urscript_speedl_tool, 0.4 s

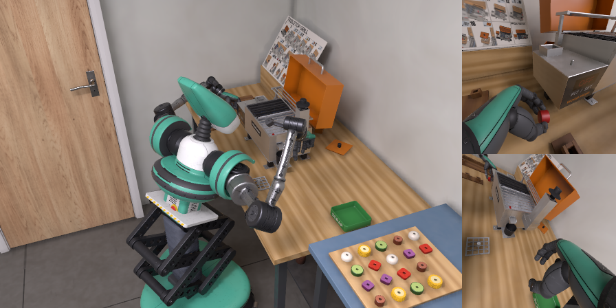R 221 993 1380, 0 100 0, 45 0 89, 38, tips 15 20 124, 24 73 125, 6 73 125, -10 40 66, -21 39 60. L -19 1221 2084, 16 79 -59, -98 5 -19, 20, tips 14 -27 125, 25 -61 126, 6 -63 125, -10 -42 57, -22 -41 51. Base. Camera 1265, -2 58 81, 100 4 0

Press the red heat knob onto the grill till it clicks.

speedl(in_tool([0.000, 0.000, 0.000, 0.00, 0.00, 0.00]), a=5) # right
rq_move(153) # right
set_thumb([0.000, 0.000, 0.000]) # right
set_index([0.000, 0.000, 0.000]) # right
set_middle([0.000, 0.000, 0.000]) # right
set_ring([0.000, 0.000, 0.000]) # right
set_little([0.000, 0.000, 0.000]) # right
speedl(in_tool([-0.027, 0.028, -0.044, 0.01, -0.67, 0.03]), a=5) # left
rq_move(241) # left
set_thumb([0.004, 0.000, -0.002]) # left
set_index([-0.001, 0.005, -0.003]) # left
set_middle([0.000, 0.000, 0.000]) # left
set_ring([-0.002, -0.004, -0.003]) # left
set_little([0.000, 0.000, 0.000]) # left
set_base([0.000, 0.000, 0.000])
